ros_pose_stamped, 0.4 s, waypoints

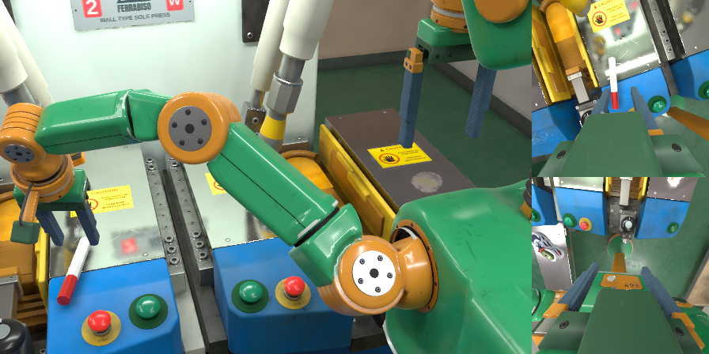R 229 16 1321, 0 0 -100, 0 -100 0, 80. L 382 471 1141, 37 -9 -92, -25 -97 -1, 38. Camera -334 400 1670, 81 -23 -54, -28 -96 0
right_pose: {position: {x: 0.2286, y: 0.0159, z: 1.3207}, orientation: {x: 1.000, y: 0.000, z: 0.001, w: 0.000}}
right_gripper: {position: 0.0800}
left_pose: {position: {x: 0.3824, y: 0.4712, z: 1.1408}, orientation: {x: 0.973, y: -0.124, z: 0.193, w: 0.022}}
left_gripper: {position: 0.0382}

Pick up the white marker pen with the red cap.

right_pose: {position: {x: 0.2284, y: 0.0156, z: 1.3204}, orientation: {x: 1.000, y: 0.000, z: 0.000, w: 0.001}}
left_pose: {position: {x: 0.3971, y: 0.4856, z: 1.1168}, orientation: {x: 0.969, y: -0.127, z: 0.209, w: 0.014}}
